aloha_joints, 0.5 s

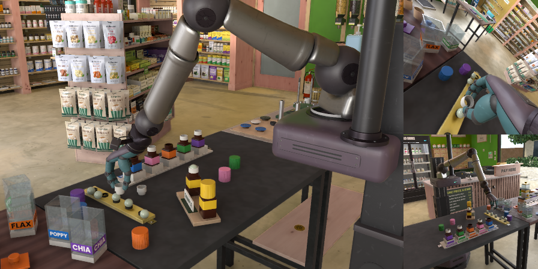R joints -50 67 -26 90 -21 -5 61, 579 268 91, 0 0 -100, 99 10 0, 24, tips 15 28 124, 24 67 125, 7 66 125, -9 40 58, -21 39 53. Torso joints 833. Base. Camera -285 916 582, 62 -73 -30, -76 -65 0
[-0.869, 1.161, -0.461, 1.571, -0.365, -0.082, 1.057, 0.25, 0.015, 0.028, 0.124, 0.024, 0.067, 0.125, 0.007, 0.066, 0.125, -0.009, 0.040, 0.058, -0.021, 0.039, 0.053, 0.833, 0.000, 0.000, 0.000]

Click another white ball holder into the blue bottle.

[-0.415, 1.087, -0.201, 1.451, -0.733, -0.019, 1.012, 0.09, 0.015, 0.035, 0.122, 0.023, 0.064, 0.124, 0.006, 0.062, 0.124, -0.010, 0.042, 0.056, -0.021, 0.040, 0.052, 0.832, 0.000, 0.000, 0.000]
